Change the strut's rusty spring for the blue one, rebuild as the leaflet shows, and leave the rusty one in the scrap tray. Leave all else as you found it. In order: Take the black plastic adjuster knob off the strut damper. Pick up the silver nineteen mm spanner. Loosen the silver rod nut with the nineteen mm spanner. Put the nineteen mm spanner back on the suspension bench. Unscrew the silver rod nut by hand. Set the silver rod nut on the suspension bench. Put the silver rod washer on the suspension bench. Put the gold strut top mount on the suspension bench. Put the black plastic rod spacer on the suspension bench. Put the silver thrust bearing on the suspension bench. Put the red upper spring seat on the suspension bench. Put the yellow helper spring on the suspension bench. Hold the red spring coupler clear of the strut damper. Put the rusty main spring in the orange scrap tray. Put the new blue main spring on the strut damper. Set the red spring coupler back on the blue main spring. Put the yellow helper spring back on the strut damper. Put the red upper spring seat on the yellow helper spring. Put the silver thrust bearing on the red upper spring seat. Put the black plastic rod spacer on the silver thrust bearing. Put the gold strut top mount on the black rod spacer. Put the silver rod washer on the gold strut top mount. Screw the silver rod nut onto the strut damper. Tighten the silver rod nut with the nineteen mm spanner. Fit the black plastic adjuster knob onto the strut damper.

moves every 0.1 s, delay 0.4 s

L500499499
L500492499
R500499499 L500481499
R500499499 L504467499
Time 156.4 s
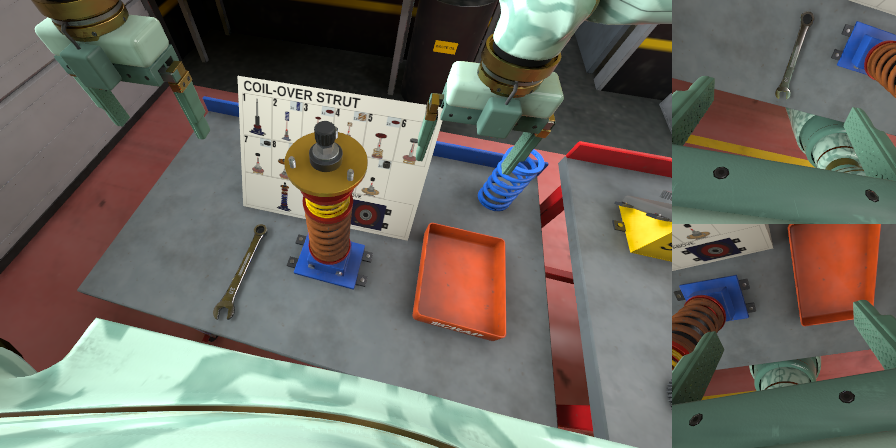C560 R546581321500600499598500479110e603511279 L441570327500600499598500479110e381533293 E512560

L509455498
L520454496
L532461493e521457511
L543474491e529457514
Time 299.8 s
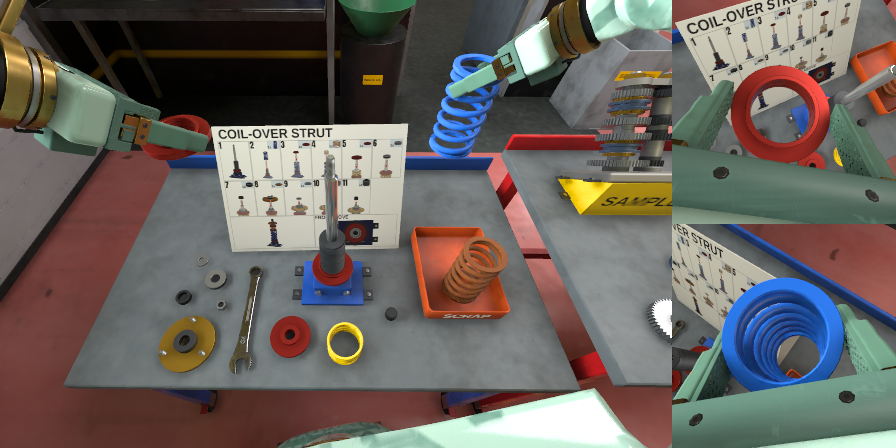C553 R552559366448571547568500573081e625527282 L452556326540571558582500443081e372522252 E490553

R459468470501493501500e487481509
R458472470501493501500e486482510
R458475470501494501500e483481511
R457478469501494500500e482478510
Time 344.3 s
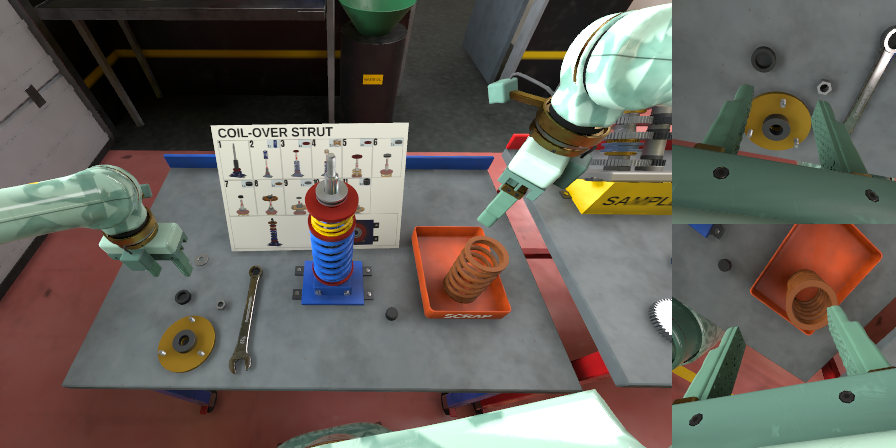C553 R561585321492599507564500577070e626523279 L420632316500600499600500500050e379546265 E490553

L499511500
hold
hold
L501499500
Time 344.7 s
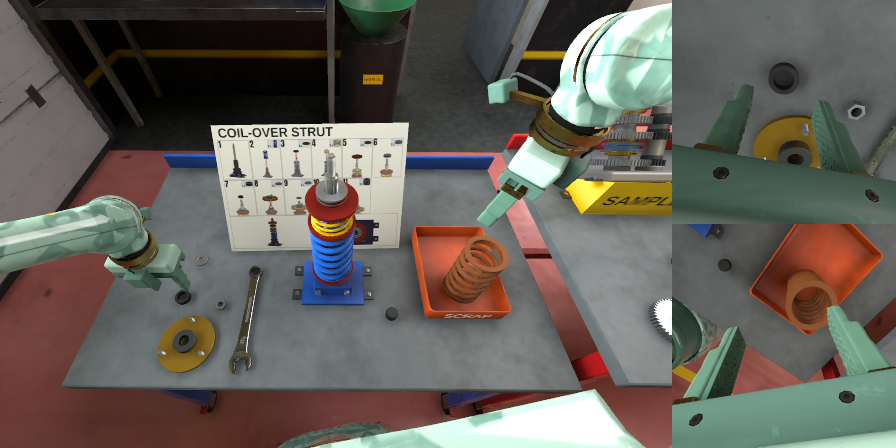C553 R561585321492599507564500577070e626523278 L414645315500600499600500500050e380554263 E490553

L501503500
L501510500
L501517500
L500519500
L500517500
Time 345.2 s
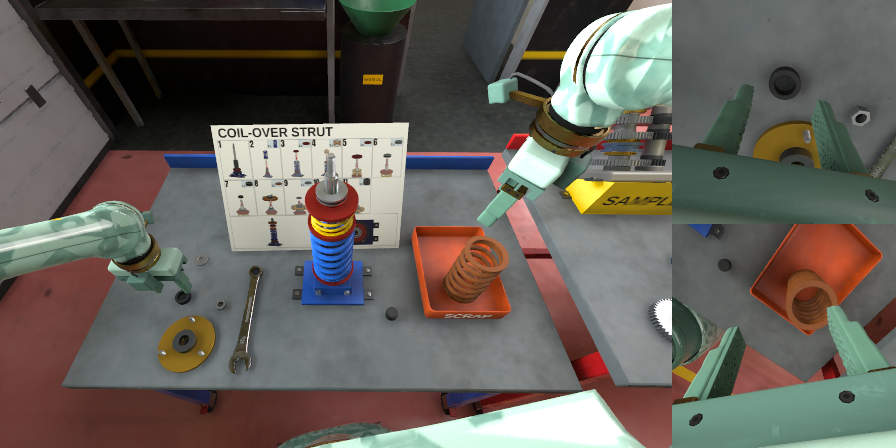C553 R561585321492599507564500577070e626523279 L414647315500600500600500500050e380555264 E490553

L501515499
L500512500
L500507500
L500501500
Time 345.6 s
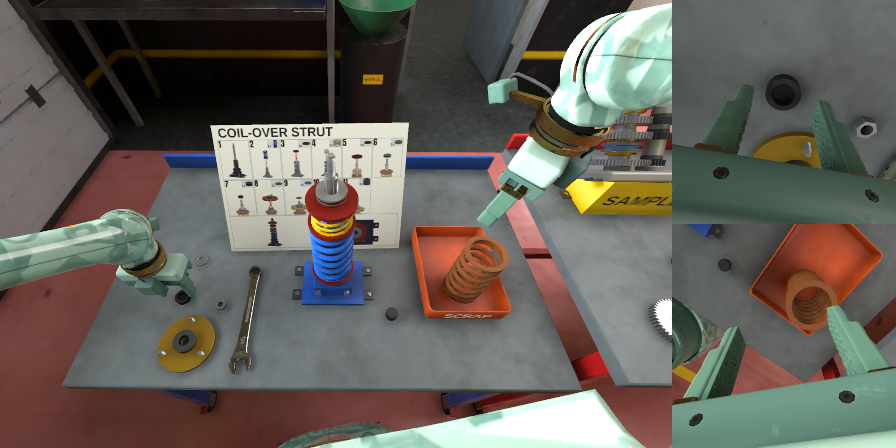C553 R561585321492599507564500577070e626523279 L414654315500600500600500500050e383560265 E490553

hold
hold
L500500500500500500460
L500500500500500500460
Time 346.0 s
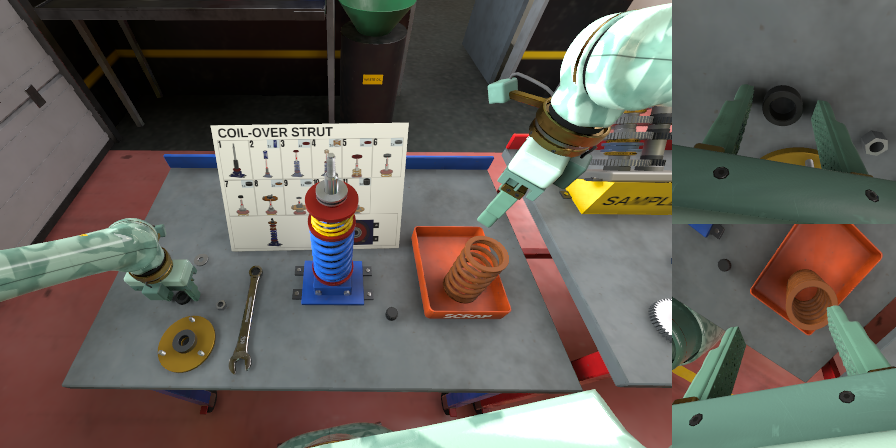C553 R561585321492599507564500577070e626523279 L415659315500600500600500500050e384562265 E490553

L500499499500500500464
L500499499
L500499500
L500491500
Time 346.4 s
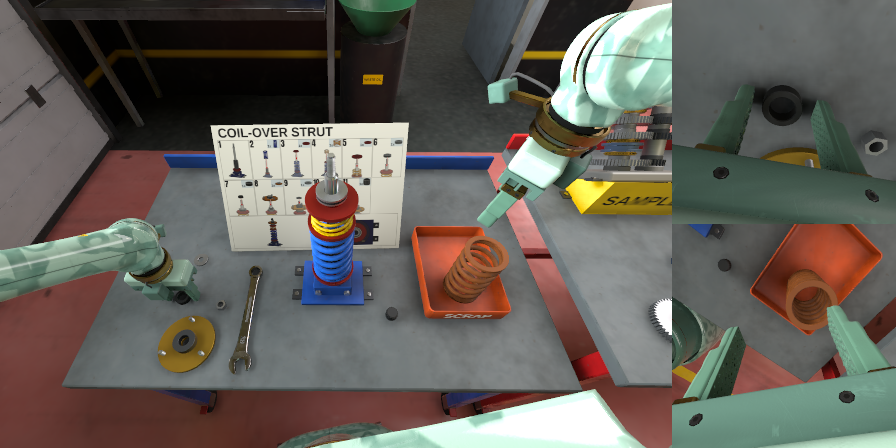C553 R561585321492599507564500577070e626523279 L415658315500600500600500500031e384562265 E490553

L501478500
L504464500
L510455500
L518451501
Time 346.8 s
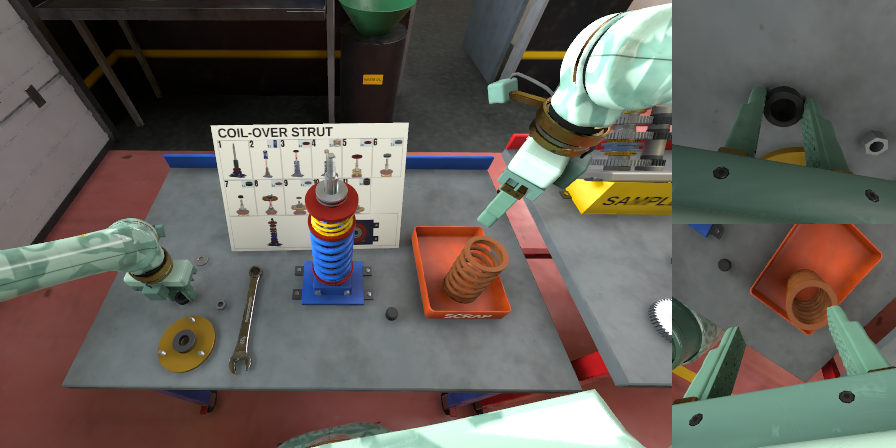C553 R561585321492599507564500577070e626523279 L415658315500600500600500500031e384562265 E490553

L525451502e500473509
L528452503
L530452502
L530453502
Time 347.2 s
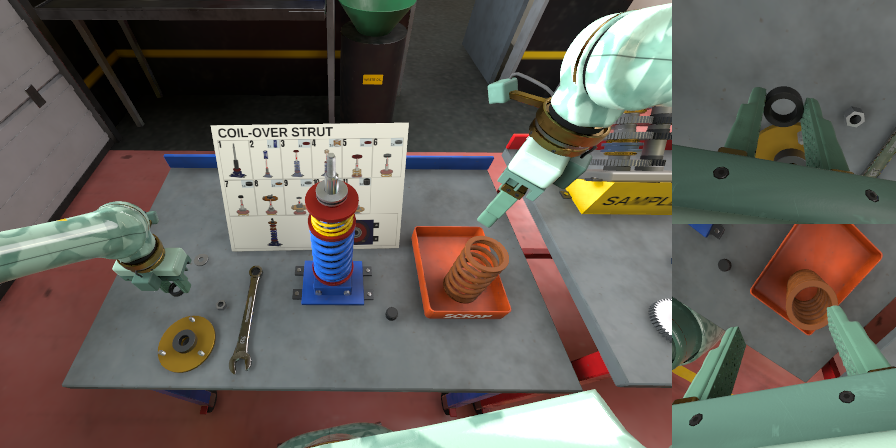C553 R561585321492599507564500577070e626523279 L418642316500600501600500500031e380553264 E490553

L529453503
L530452503
L531452502
L531453502
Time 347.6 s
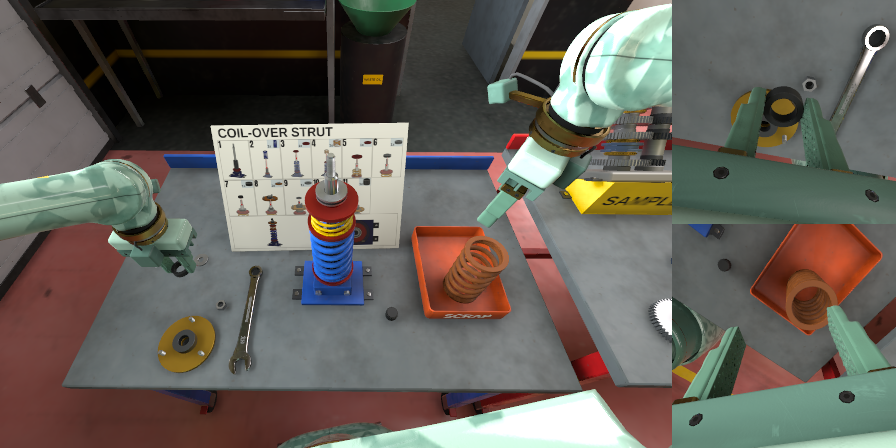C553 R561585321492599507564500577070e626523279 L428624317500600500600500500031e381544268 E490553

L532454502
L533456503500500500500
L534456503
L536457503
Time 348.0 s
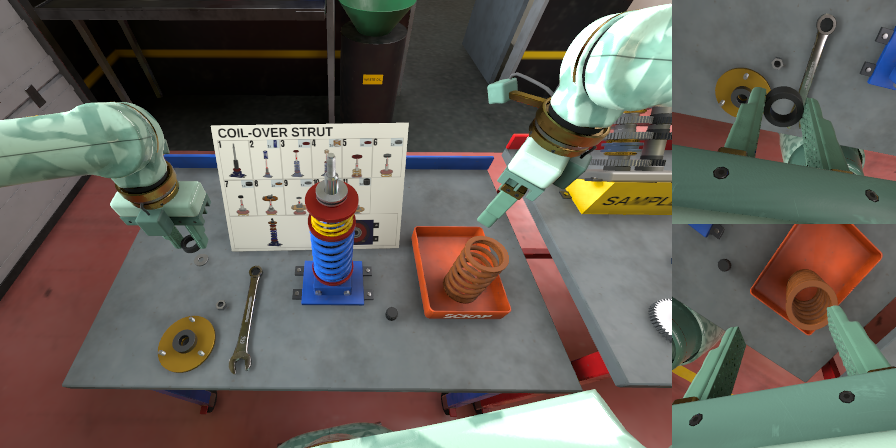C553 R561585321492599507564500577070e626523279 L440605318500600500600500500031e386533274 E490553

L537460504
L539462504
L542464504
L545468504
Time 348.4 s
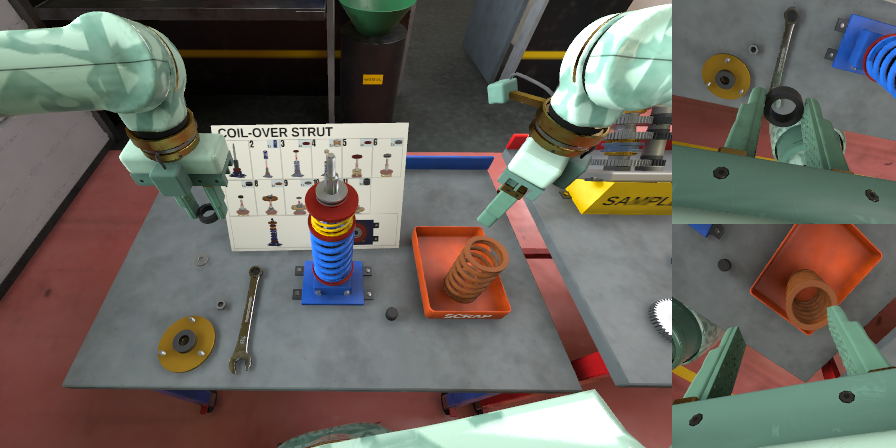C553 R561585321492599507564500577070e626523279 L456583319500600500600500500031e398517281 E490553

L547472505
L547476505
L546478505
L539485504
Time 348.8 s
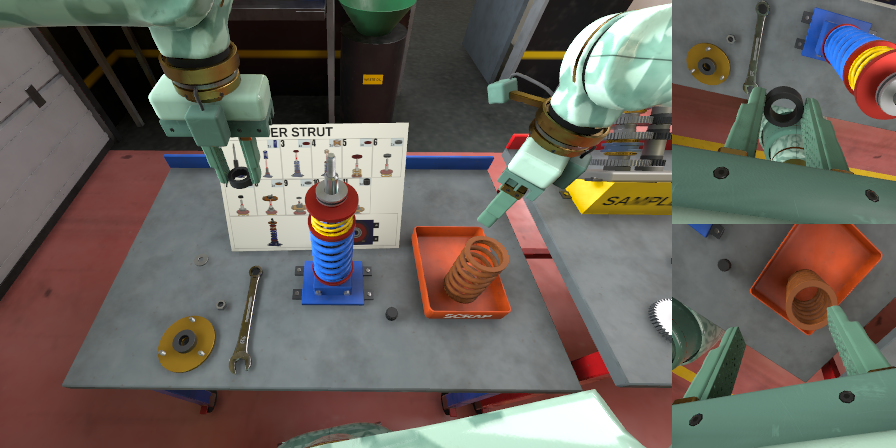C553 R561585321492599507564500577070e626523279 L473567322499600500600501500031e414507285 E490553

L528494503
L516506502
L507514501
L502513500
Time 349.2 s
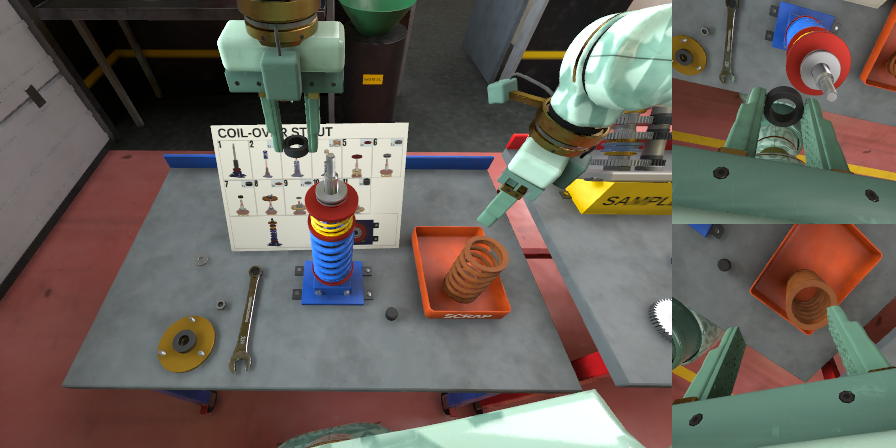C553 R561585321492599507564500577070e626523279 L490558324499600500600501500031e429502288 E490553

hold
hold
hold
hold
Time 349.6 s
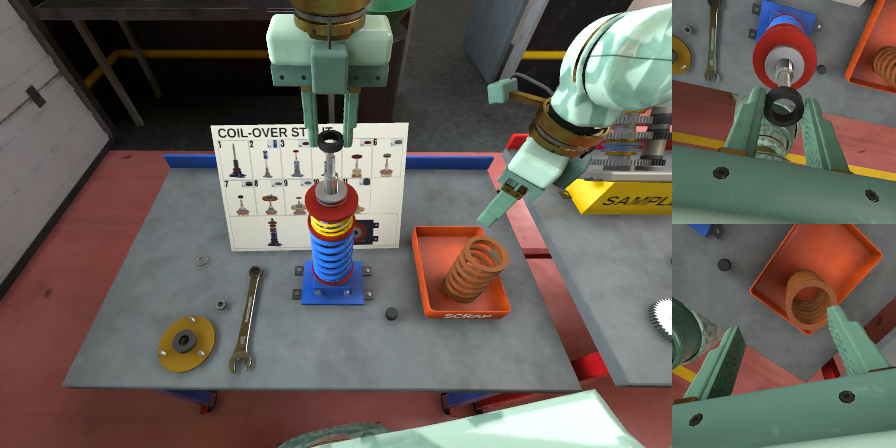C553 R561585321492599507564500577070e626523279 L499560325500600500600500500031e437503289 E490553

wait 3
L499509500
L499519500
L499528500
L500532500
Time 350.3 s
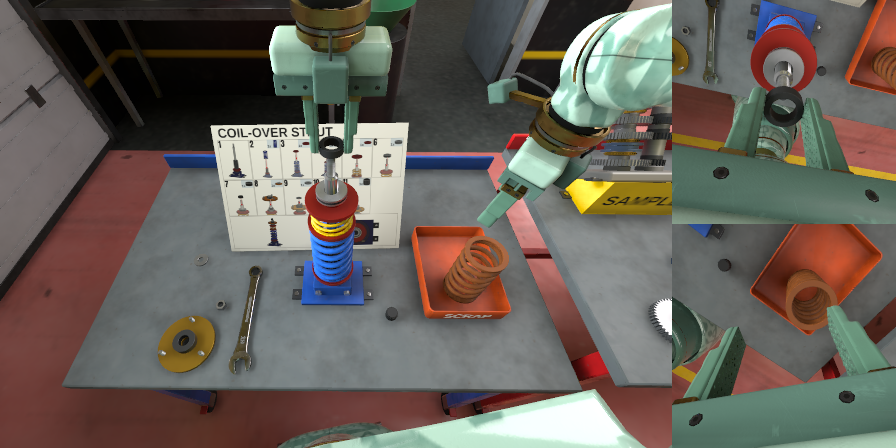C553 R561585321492599507564500577070e626523279 L499561325500600500600500500031e436504289 E490553

L500530500
L500523499
L500516498
L500510498
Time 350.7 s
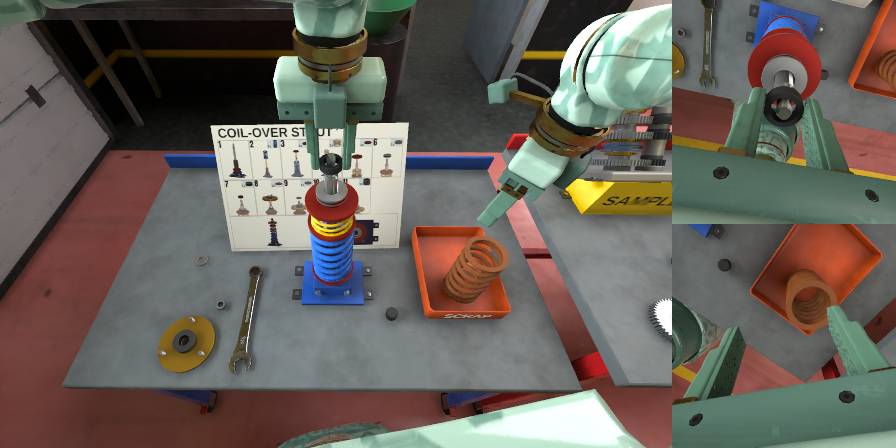C553 R561585321492599507564500577070e626523279 L499572325500600500600500500031e436510292 E490553

L500505498
hold
hold
L500500500500500500500
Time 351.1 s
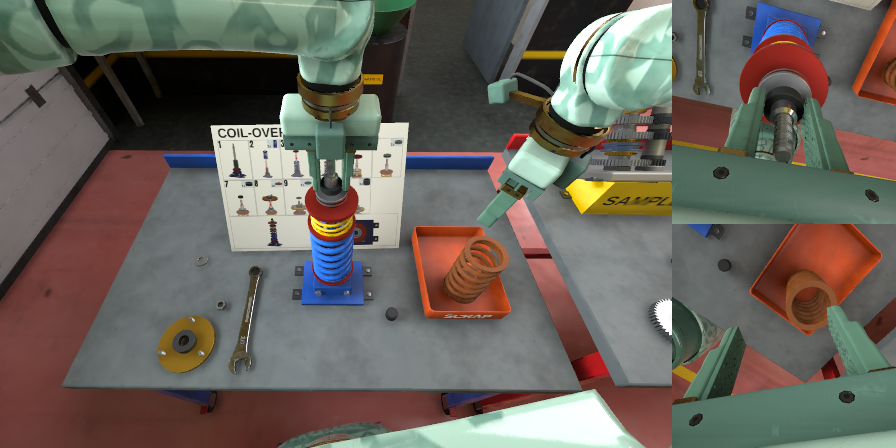C553 R561585321492599507564500577070e626523278 L499579325500600500600500500031e435513293 E490553

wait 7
L500500500500500500519
hold
hold
L500499499
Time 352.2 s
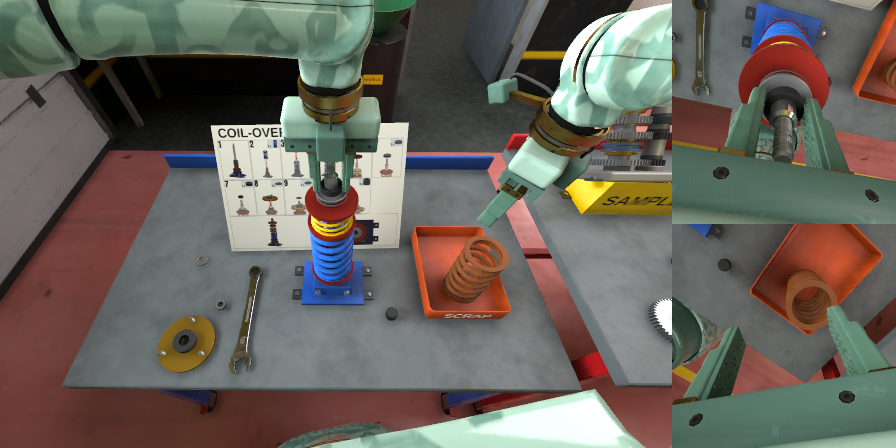C553 R561585321492599507564500577070e626523279 L499579325500600500600500500031e435514293 E490553

hold
L500493499
L499483499
L499469499
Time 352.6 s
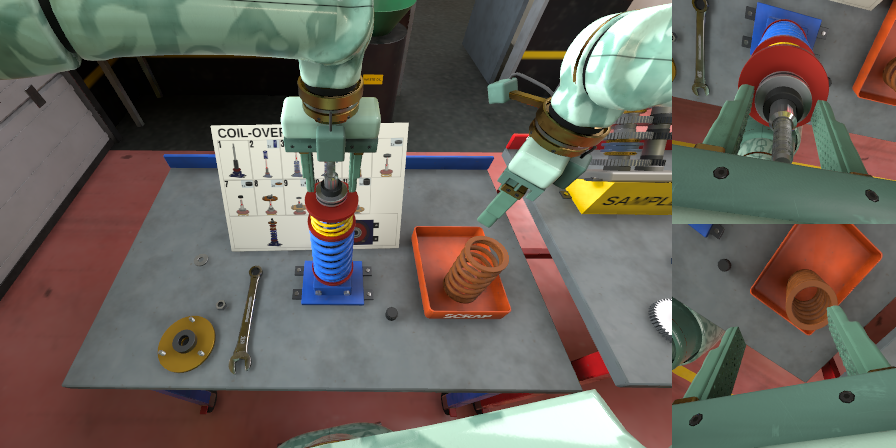C553 R561585321492599507564500577070e626523279 L499580325500600500600500500050e435514293 E490553

L500456499500500500512
L498456498
L495466496
L485481492
